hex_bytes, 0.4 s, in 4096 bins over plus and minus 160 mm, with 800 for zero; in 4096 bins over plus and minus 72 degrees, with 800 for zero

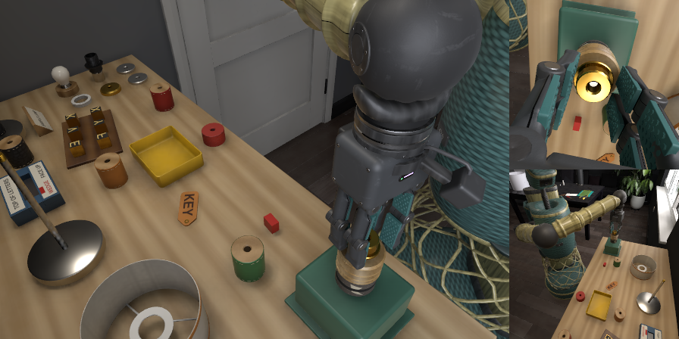R 106 356 258, 0 100 0, -86 0 -50, 39. Camera 547, -4 69 72, 100 6 0

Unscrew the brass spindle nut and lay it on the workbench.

8028067F8802806D15A75
